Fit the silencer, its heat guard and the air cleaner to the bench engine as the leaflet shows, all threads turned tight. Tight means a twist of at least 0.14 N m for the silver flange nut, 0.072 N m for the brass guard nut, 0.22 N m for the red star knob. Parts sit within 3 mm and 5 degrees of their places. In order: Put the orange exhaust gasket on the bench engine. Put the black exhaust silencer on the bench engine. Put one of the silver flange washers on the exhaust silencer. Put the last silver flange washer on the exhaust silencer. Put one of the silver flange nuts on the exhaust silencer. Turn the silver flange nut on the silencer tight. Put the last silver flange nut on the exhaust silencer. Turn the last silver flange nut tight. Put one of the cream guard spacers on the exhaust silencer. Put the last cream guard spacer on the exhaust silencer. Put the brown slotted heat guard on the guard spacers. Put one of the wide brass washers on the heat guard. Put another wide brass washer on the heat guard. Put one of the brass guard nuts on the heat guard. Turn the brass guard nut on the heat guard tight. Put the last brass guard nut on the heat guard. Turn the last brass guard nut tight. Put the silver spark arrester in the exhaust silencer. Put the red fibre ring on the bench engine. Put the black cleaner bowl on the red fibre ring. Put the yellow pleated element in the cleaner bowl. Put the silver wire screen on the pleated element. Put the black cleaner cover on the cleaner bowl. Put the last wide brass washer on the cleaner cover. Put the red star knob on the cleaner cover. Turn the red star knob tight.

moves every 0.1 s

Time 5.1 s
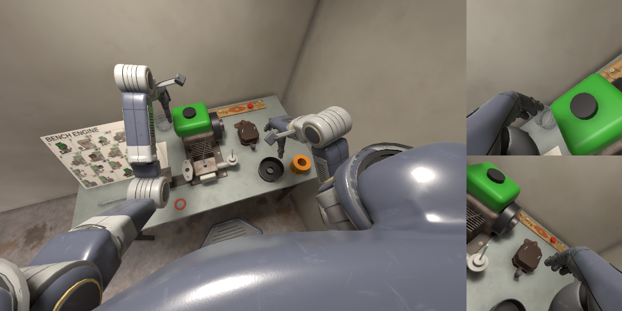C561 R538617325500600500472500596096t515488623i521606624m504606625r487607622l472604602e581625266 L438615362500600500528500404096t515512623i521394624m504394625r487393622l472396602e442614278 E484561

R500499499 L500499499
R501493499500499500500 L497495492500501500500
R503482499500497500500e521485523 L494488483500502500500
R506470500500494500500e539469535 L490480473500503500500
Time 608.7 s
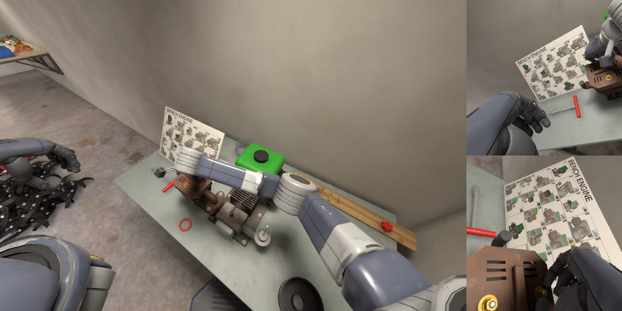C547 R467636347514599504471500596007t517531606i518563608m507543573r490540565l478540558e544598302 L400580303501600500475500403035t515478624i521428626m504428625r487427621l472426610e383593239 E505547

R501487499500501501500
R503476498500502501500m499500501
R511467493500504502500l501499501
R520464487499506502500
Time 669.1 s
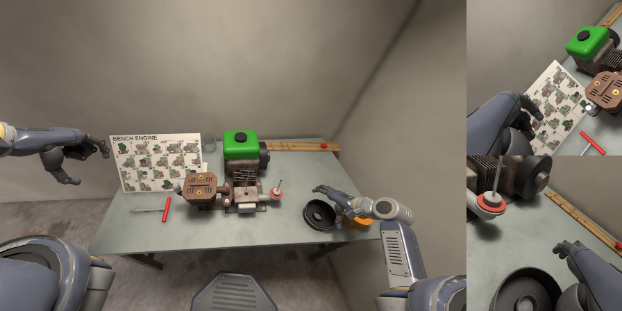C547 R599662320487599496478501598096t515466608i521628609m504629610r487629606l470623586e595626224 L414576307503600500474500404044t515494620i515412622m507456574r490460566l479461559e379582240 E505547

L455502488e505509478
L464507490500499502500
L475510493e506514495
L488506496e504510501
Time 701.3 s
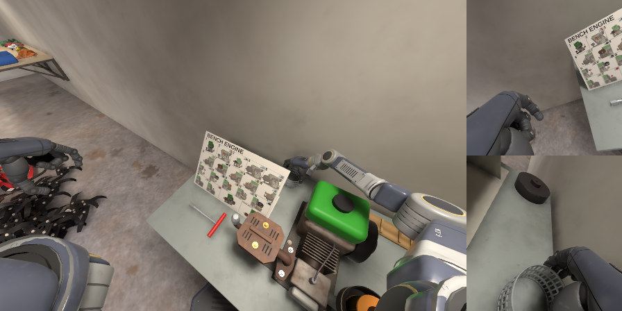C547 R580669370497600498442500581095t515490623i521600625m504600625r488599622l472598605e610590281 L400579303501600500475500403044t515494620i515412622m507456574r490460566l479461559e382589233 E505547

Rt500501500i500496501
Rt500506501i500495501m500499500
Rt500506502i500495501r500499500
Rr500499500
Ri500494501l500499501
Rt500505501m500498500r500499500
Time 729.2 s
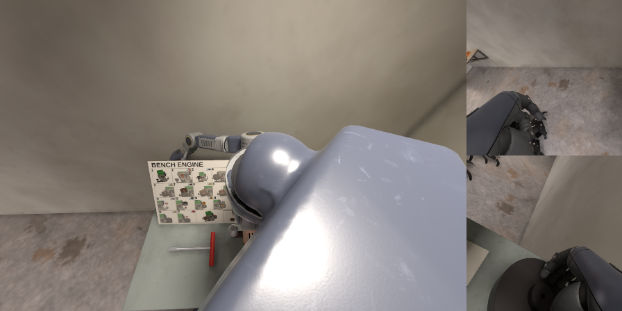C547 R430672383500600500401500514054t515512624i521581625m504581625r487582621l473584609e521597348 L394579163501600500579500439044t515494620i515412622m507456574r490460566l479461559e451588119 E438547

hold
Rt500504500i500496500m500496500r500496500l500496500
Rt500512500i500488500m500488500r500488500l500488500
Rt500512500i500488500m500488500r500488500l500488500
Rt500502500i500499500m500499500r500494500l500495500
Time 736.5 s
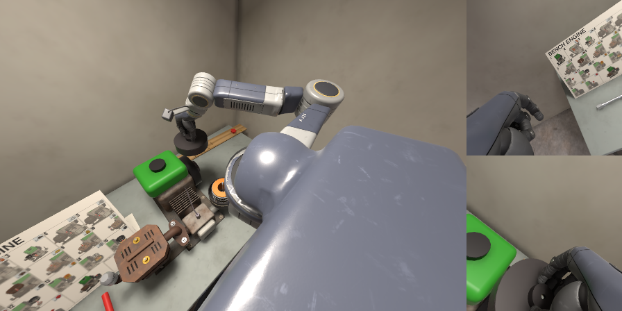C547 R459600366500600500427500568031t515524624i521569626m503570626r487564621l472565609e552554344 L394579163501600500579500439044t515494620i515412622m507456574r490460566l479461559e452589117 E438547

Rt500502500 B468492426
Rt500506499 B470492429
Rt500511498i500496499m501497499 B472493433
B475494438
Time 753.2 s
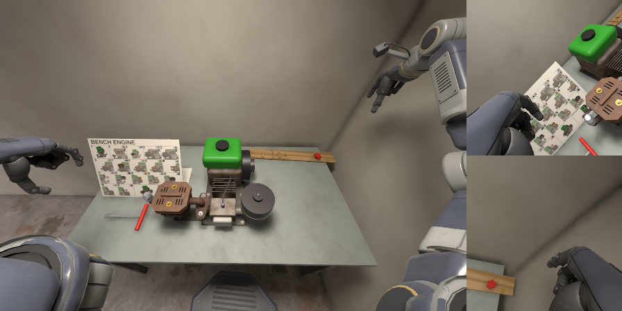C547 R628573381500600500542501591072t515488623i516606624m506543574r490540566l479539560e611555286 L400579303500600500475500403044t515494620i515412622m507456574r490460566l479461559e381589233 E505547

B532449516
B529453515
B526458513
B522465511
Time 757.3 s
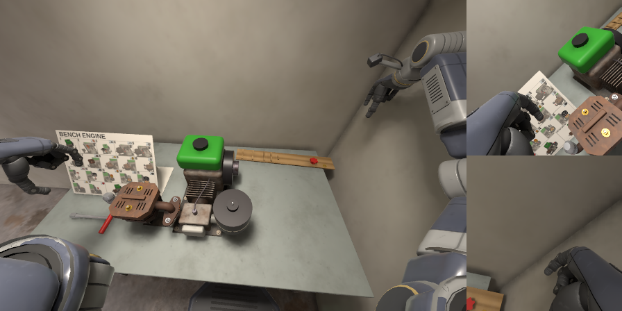C547 R628579380500600500542500591051t515501625i515590625m506543574r490540566l479539560e613560285 L400579303501600500475500403044t515494620i515412622m507456574r490460566l479461559e382589233 E505547

R500539500t500509489i501488483
R500540500t501511484i501490484e503523494
R499541499t501510486i502491491e503522493
R499541499t501510492i501491498e501523494
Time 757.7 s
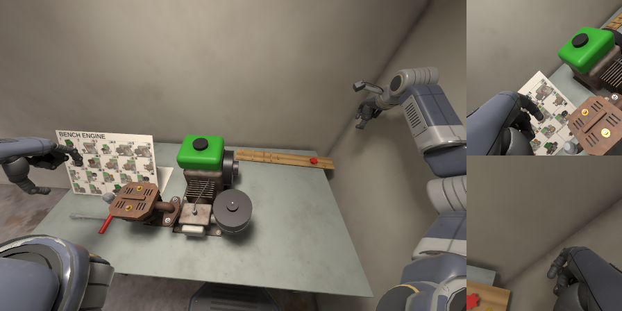C547 R628599381500600499542501591030t516515609i516576608m506543574r490540566l479539560e615571282 L400579303501600500475500403044t515494620i515412622m507456574r490460566l479461559e382589233 E505547

R500540500t501510497i501495500e499522495
R500540500500499500500t500505499i500496500e498521496
R500540500i500498500e497520496
R500541499
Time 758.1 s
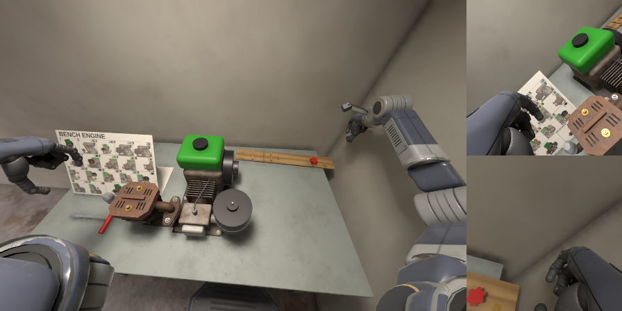C547 R628617381500600499542501591018t517523606i517569608m506543574r490540566l479539560e614580280 L400579303501600500475500403044t515494620i515412622m507456574r490460566l479461559e382589233 E505547

R500540499501500500500t500501500
R500540500t500500499i500498500r500500499
R500540500t501503499i501496498m500500498r500500498l500501498
R500541500t500501500i500499500m500501500r500500499l500500499
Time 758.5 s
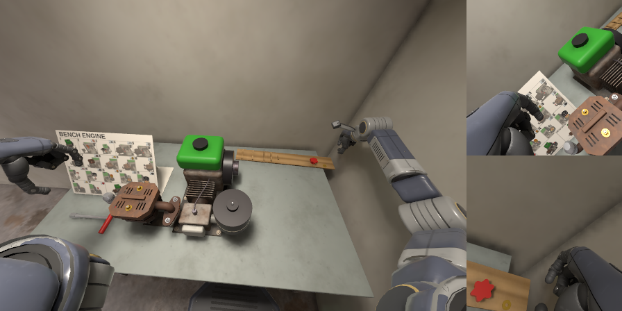C547 R628633381500600500541500591017t516524606i517568608m506543574r490540566l479539560e612589279 L400579303501600500475500403044t515494620i515412622m507456574r490460566l479461559e382589233 E505547

R500541499i500501501m500500501r500500501e492513501
R500540499t500500501i499502501m500500501r500500501l500500501
R500537500
R500533500
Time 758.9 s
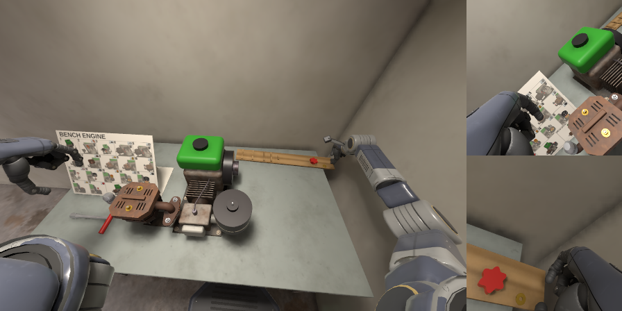C547 R628652382500600500542500591016t517525606i517568608m506544574r490540566l479539559e607595280 L400580303501600500475500403044t515494620i515412622m507456574r490460566l479461559e382589233 E505547

R500527500
R500520499
R500510499
hold
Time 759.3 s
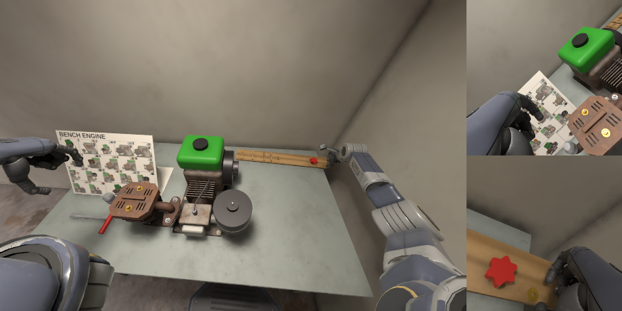C547 R628663382500600500542500591016t517525607i517568608m506544574r490540566l479539560e604598282 L400580303501600500475500403044t515494620i515412622m507456574r490460566l479461559e382589233 E505547

R500499499500499500500
hold
hold
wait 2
R499498499
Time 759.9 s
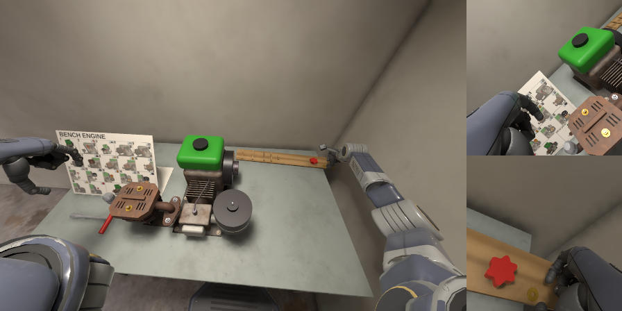C547 R628663382500600500541500591016t517525607i517568608m506544574r490540566l479539560e604598282 L400580303501600500475500403044t515494620i515412622m507456574r490460566l479461559e382589233 E505547

hold
hold
hold
R498506499
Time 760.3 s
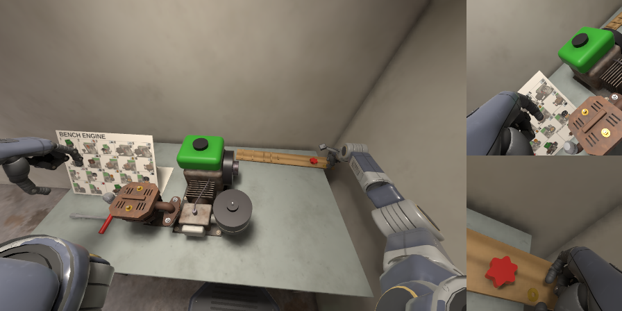C547 R628663382500600500541500591016t517525607i517568608m506544574r490540566l479539560e604598282 L400580303501600500475500403044t515494620i515412622m507456574r490460566l479461559e382589233 E505547

R497512499501501500500
R497512499
R499509499500500500500
R501504499
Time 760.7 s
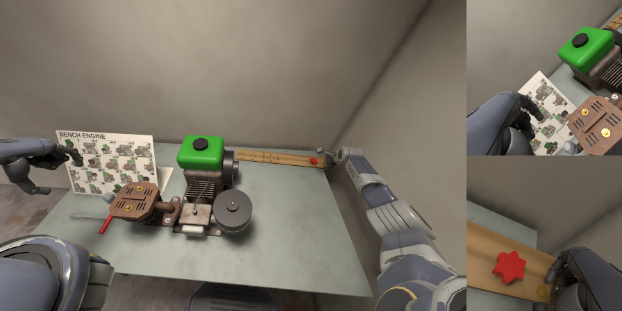C547 R627668382500600500541500591016t517525607i517568608m506544574r490540566l479539560e602600282 L400580303501600500475500403044t515494620i515412622m507456574r490460566l479461559e382589233 E505547

hold
R500499499
Rt501504500i501496500
Rt501505500i501495500
Ri501495500
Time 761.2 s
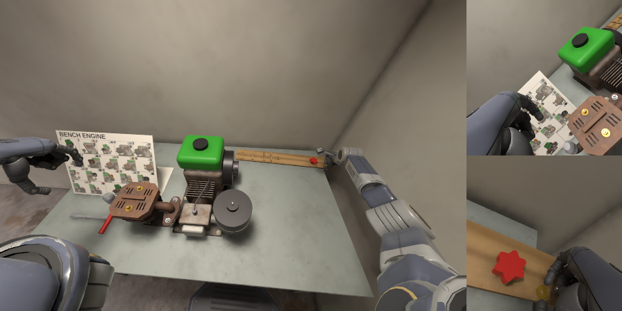C547 R627668382500600500541500591011t518529607i518564608m506544574r490540566l479539560e602600283 L400580303501600500475500403044t515494620i515412622m507456574r490460566l479461559e382589233 E505547

Rt500503500i500495500
Ri500495500
Rt500502500i500495500
Rt500502500i501495500
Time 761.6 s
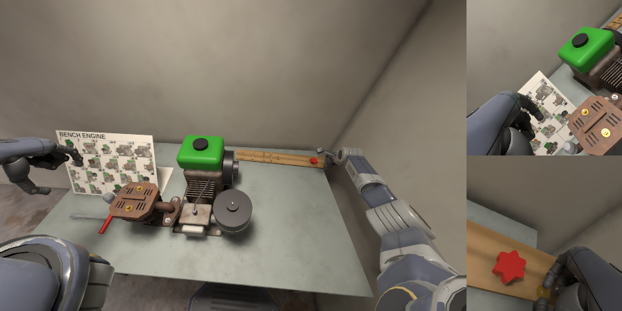C547 R627668382500600500541500591005t518531607i518559608m506543574r490540566l479539560e602600283 L400580303501600500475500403044t515494620i515412622m507456574r490460566l479461559e382589233 E505547

Rt500503500
Rt500504500i500498500
Rt500504500
Rt500502500
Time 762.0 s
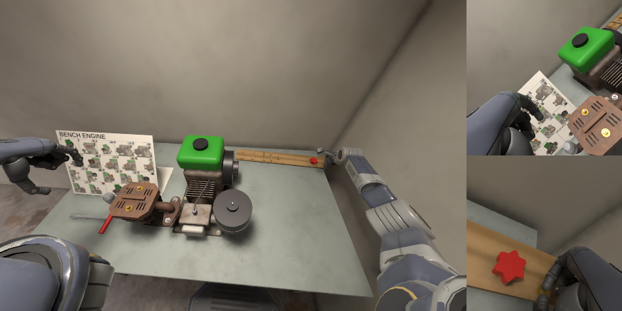C547 R627668382500600500541500591000t518536607i518557608m506543574r490540566l479539560e602600283 L400580303501600500475500403044t515494620i515412622m507456574r490460566l479461559e382589233 E505547

Rt500500499i500497499m500500499r500500499l500500499
Rt500501500i500500499m500500501r499500500l501500500
Rt500501499i500498499m500501500l500500499
Rt500502500i500501500m500500501l500500501
Rt500501500
Rr501500500
Rt500495500i499505500
Rt499488501i498512500
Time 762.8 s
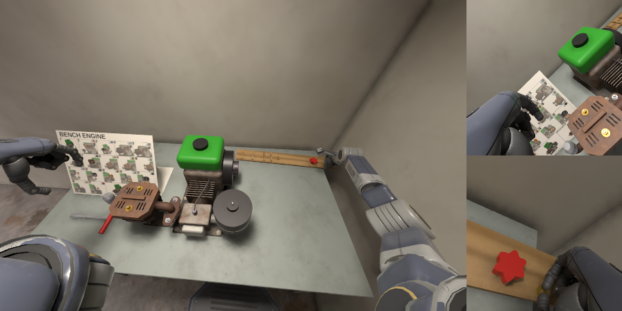C547 R627668382500600500541500591001t518535606i518559607m506543574r490540566l479539560e602600283 L400580303501600500475500403044t515494620i515412622m507456574r490460566l479461559e382589233 E505547

hold
hold
Rt500497499
hold
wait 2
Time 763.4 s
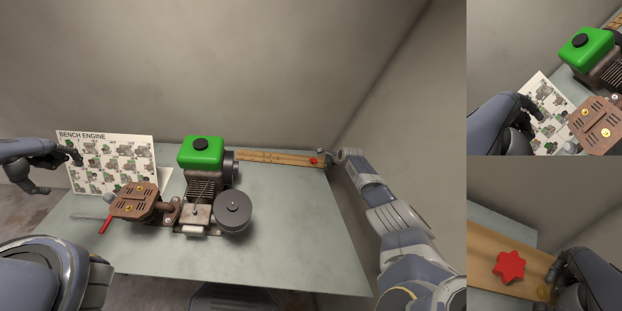C547 R627668382500600500541500591016t517525606i517568608m506543574r490540566l479539560e602600283 L400580303501600500475500403044t515494620i515412622m507456574r490460566l479461559e382589233 E505547

R500493499500504500500
R499488499500508500500
R499489499500512500500
R500492499500515500500
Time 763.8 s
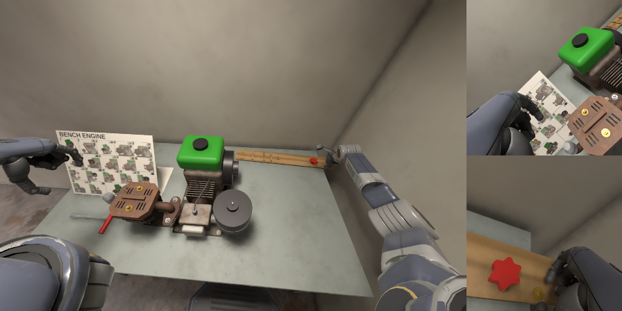C547 R627665382500600500551500586016t517525606i517568608m506543574r490540566l479539560e603599282 L400580303501600500475500403044t515494620i515412622m507456574r490460566l479461559e382589233 E505547

R500493499500515500500e499494506
R499494499500515500500e498493507
R499494499500516500500
R499493499500515500500
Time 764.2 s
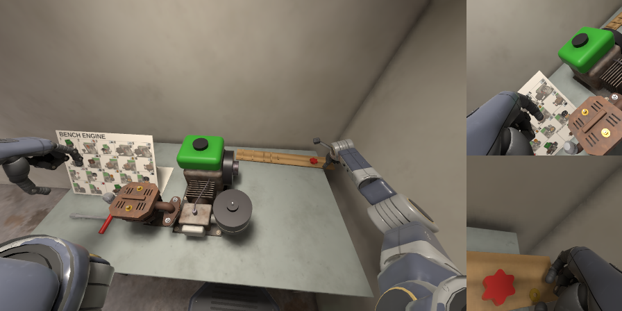C547 R627662382500600500570500571016t517525606i517568608m506543574r490540566l479539560e602597285 L400580303501600500475500403044t515494620i515412622m507456574r490460566l479461559e382589233 E505547

R499495499500509500500
hold
hold
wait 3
R500500498
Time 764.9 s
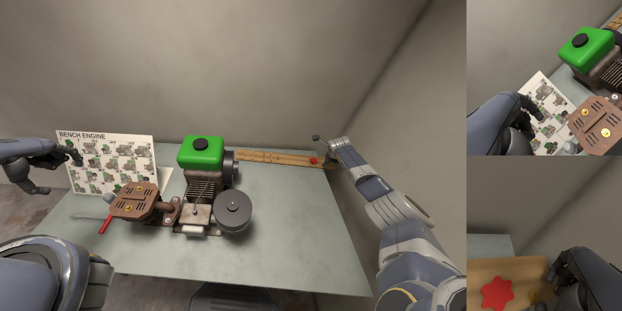C547 R627661382500600500576500565016t517525606i517568608m506543574r490540566l479539560e601596286 L400580303501600500475500403044t515494620i515412622m507456574r490460566l479461559e382589233 E505547

hold
hold
hold
R502503500500493500500
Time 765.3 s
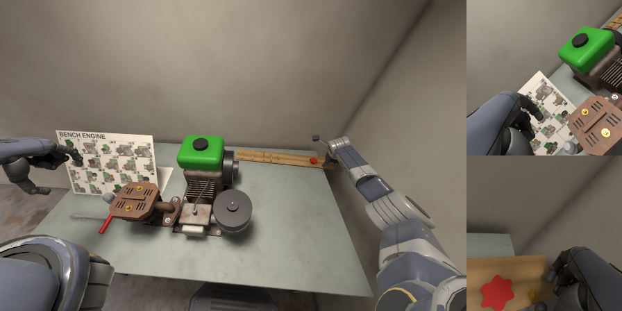C547 R627661382500600500575500567016t517525606i517568608m506543574r490540566l479539560e601596286 L400580303501600500475500403044t515494620i515412622m507456574r490460566l479461559e382589233 E505547

R504506500500487500500
R505508499500485500500
R504509500500485500500
R503511500500490500500
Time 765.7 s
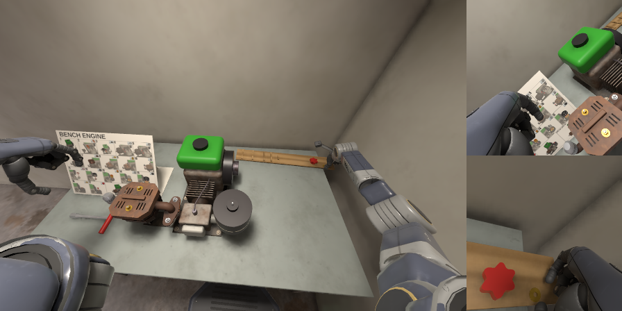C547 R628665382500600500560500580016t517525606i517568608m506543574r490540566l479539560e602598284 L400580303501600500475500403044t515494620i515412622m507456574r490460566l479461559e382589233 E505547

R501512499500495500500
R500511499
R499508499
R499504499
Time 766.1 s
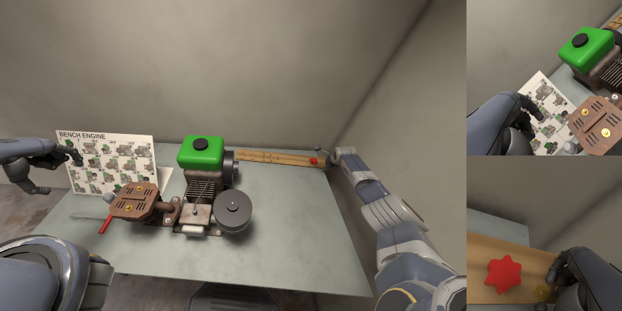C547 R629670382500600500556500583016t517525606i517568607m506543574r490540566l479539560e600599285 L400580303501600500475500403044t515494620i515412622m507456574r490460566l479461559e382589233 E505547

hold
hold
Rt500504501i500497501
Ri500496501
R500501498500500500500t500504500i500496501
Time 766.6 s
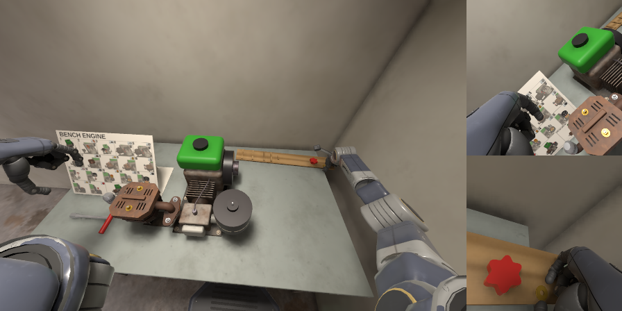C547 R629670383500600500556500583012t517528607i517566607m506543574r490540566l479539560e600599286 L400580303501600500475500403044t515494620i515412622m507456574r490460566l479461559e382589233 E505547

R500501498t500503500i500495501
Ri500495500
Rt500502500i500495500
Rt500502500i500495500
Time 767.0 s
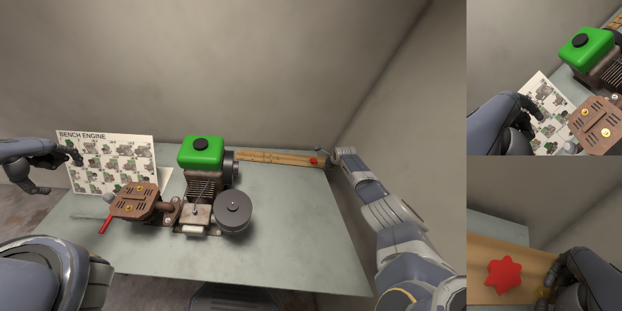C547 R629670383500600500556500583007t517531607i518561608m506543574r490540566l479539560e600599285 L400580303501600500475500403044t515494620i515412622m507456574r490460566l479461559e382589233 E505547

Rt500503500
Rt500499499i500499500
Rt501502498i501498498m500500499r500500499l500500498
Rt501503498i501497498m500500497r500500497l501500497
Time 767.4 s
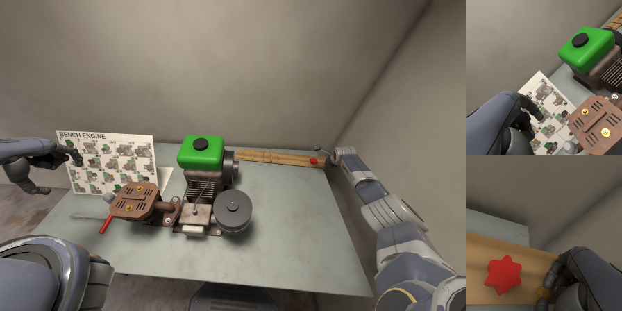C547 R629670383500600500556500583006t517530606i518560607m506543574r490540566l479539560e600599285 L400580303501600500475500403044t515494620i515412622m507456574r490460566l479461559e382589233 E505547

Ri501496499
Rm500500497r500500497l501501497
Rm500500497r500500497
Rm500500497l500500498
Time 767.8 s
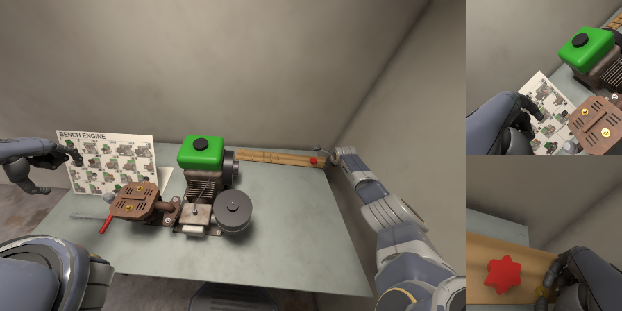C547 R629670383500600500556500583005t518531607i519560608m506543570r491540562l479540556e600599286 L400580303501600500475500403044t515494620i515412622m507456574r490460566l479461559e382589233 E505547

R500500498m500500497r500500497l500500498
R500493498
R500483498500499500500m500500497r499501498l500501498
R497470497500496500500
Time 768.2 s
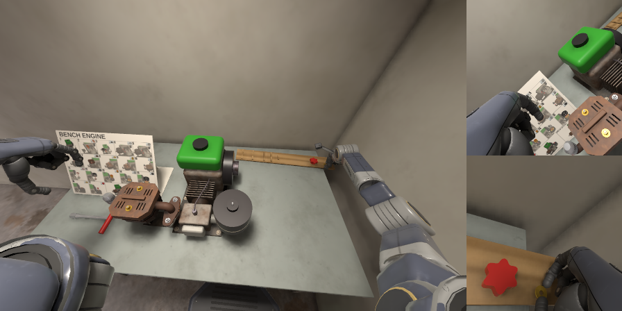C547 R628665382500600500555500583005t518532607i519560608m506543566r490540559l479540553e602599284 L400580303501600499475500403044t515494620i515412622m507456574r490460566l479461559e382589233 E505547

R491462494500494500500e519493485
R483458489500492500500i500495497m500501498r500501499l500501499e521494481
R475458484500490500500e519497479
R469462480500488500500e516499479
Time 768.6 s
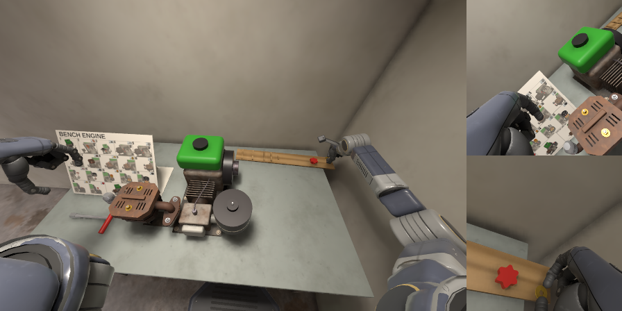C547 R619647377501600501543499590006t518532607i518560608m506544564r490541558l478541552e611597275 L400579303501600500475500403044t515494620i515412622m507456574r490460566l479461559e382589233 E505547

R465466478500487501500e513499481
R462470477499487501500
R461474476499486500500
R459477475500485500500
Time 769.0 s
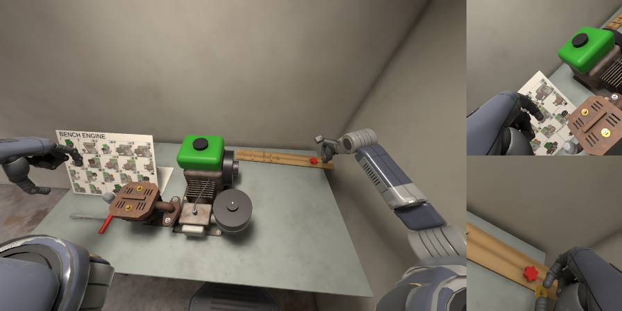C547 R605635368501600500527499596006t518532607i518560608m506544564r490542558l478542552e615597267 L400579303501600500475500403044t515494620i515412622m507456574r490460566l479461559e382589233 E505547

R458478474500485501500e506499489
R458480474499485501500
R457482474499484501500
R456483474499484501500
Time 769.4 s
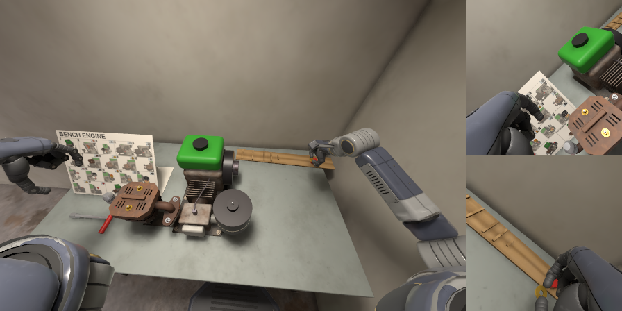C547 R584626355500600500501500600006t518532607i518560608m506544564r490542558l478542552e618597262 L400579303501600500475500403044t515494620i515412622m507456574r490460566l479461559e382589233 E505547

R456484473500484500500e502497498
R456485473500483500500e502496500
R456487473499484501500e500497504
R456488473499484501500e499498507
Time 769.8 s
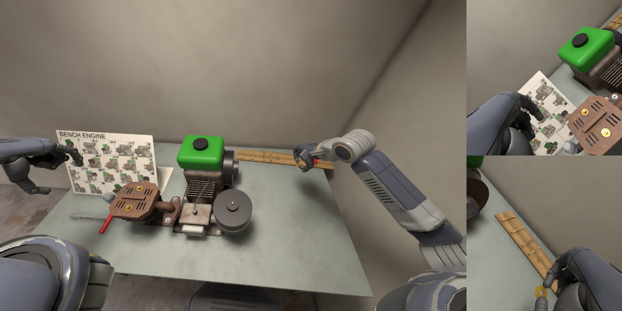C547 R564620344500600500476500597006t518532607i518560608m506544564r490542558l478542552e618596262 L400579303501600500475500403044t515494620i515412622m507456574r490460566l479461559e382589233 E505547

R456489473500484500500e498497509
R456490473500484500500
R456491473499484501500t498502498i501495497r500501499
R456491473499485501500
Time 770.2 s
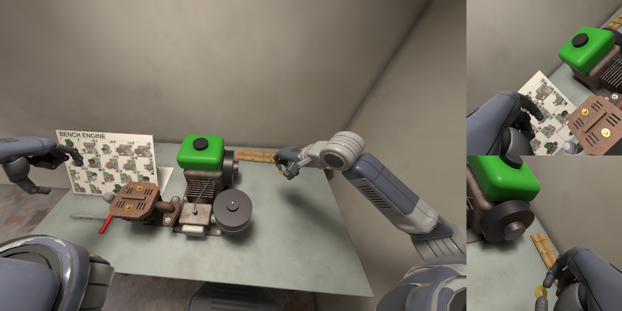C547 R544615332500600500453500588006t517532607i518560608m506544564r490542557l478542552e616595267 L400579303501600500475500403044t515494620i515412622m507456574r490460566l479461559e382589233 E505547

R456492473500486500500e491495521
R455494472500486500500i501496498e489494524
R455495472500487500500t500500499i501497498m500500502r500500501l500499501e485495527
R455496472500488501500r500499502e481496528
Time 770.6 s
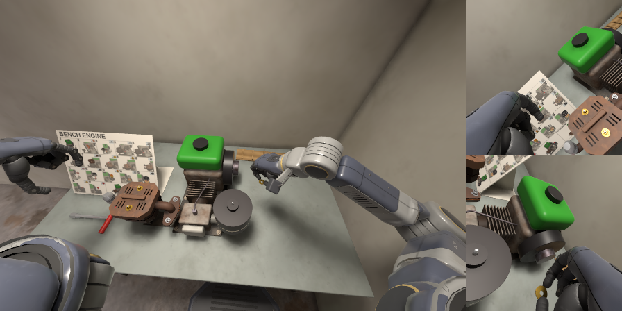C547 R524613320501600500436500577006t517531607i518560608m506544565r490542558l478541553e611593278 L400579303501600500475500403044t515494620i515412622m507456574r490460566l479461559e382589233 E505547

R456497472500488501500m500500503l501499502e478496528
R458500473500489500500t500501499r500499502e475497528
R461503475500491500500e473498526
R470507481499493501500e478502517
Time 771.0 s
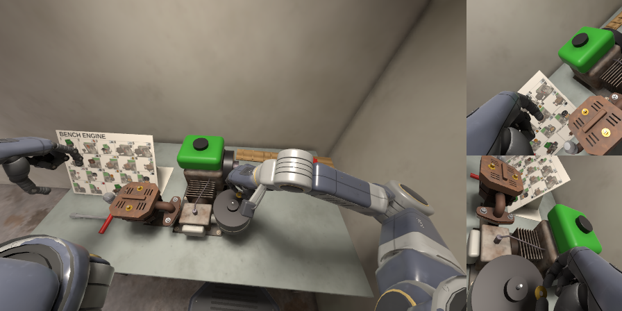C547 R506614309501600500425501566006t517531607i519560607m506544567r490541560l479540554e600591290 L400580303501600500475500403044t515494620i515412622m507456574r490460566l479461559e382589233 E505547

R480509487499495501500
R491506493
hold
hold
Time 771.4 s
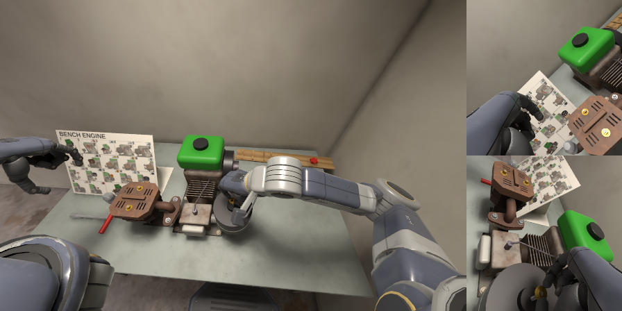C547 R502616306500600500423501564006t517531607i519560607m506544567r490541560l479540554e596593293 L400579303501600500475500403044t515494620i515412622m507456574r490460566l479461559e382589233 E505547

hold
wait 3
R501499500
hold
hold
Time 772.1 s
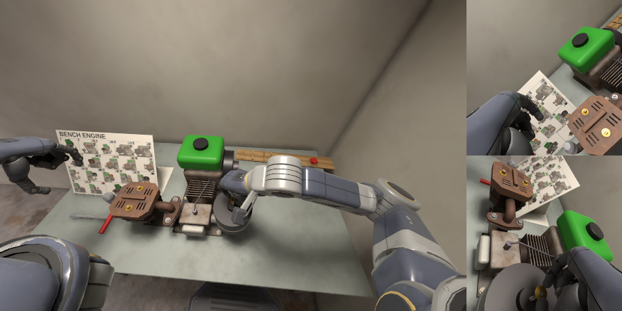C547 R502616307500600500423500564006t517531607i519560607m506544567r490541560l479540554e596593293 L400579303501600500475500403044t515494620i515412622m507456574r490460566l479461559e382589233 E505547

hold
R502506500501499500500
R503512501
R502513500
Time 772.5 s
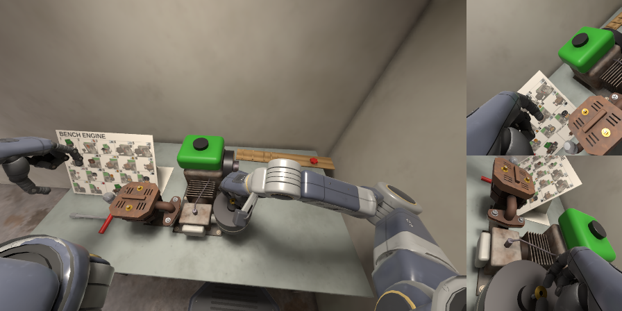C547 R503619307500600500422500563006t517531607i519560607m506544567r490541560l479540554e597594291 L400579303501600500475500403044t515494620i515412622m507456574r490460566l479461559e382589233 E505547

R501510500
R501505499
hold
hold
hold
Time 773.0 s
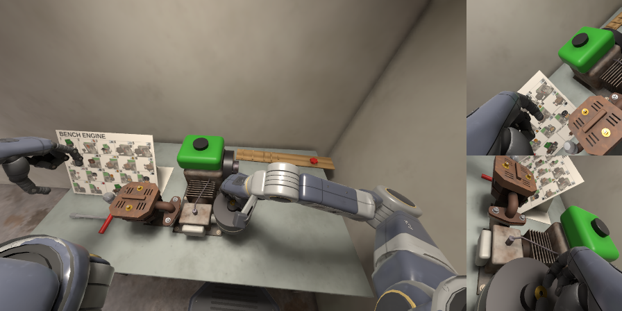C547 R503621307500600500422500563006t517531607i519560607m506544567r490541560l479540554e598596290 L400579303501600500475500403044t515494620i515412622m507456574r490460566l479461559e382589233 E505547

R501501499
R501502499500501501500
R501502499
R501503499
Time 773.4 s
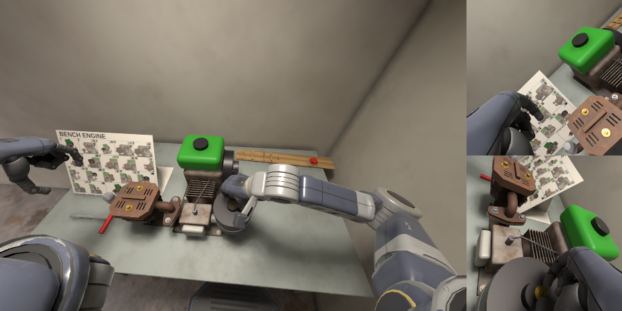C547 R503622307500600500423499564006t517531607i519560607m506544567r490541560l479540554e598597289 L400579303501600500475500403044t515494620i515412622m507456574r490460566l479461559e382589233 E505547

R501504499
R501504499
R501503499
R501502499t501501499i500498499
